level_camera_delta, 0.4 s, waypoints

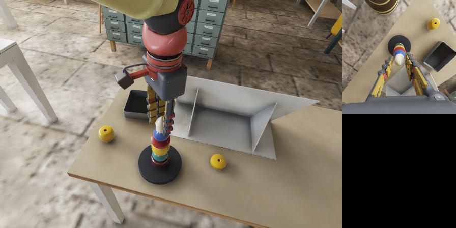R 0 375 304, 0 100 0, -52 0 86, 38. Camera 604, 5 74 67, 100 -6 0

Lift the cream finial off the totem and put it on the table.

R498500500500601500500
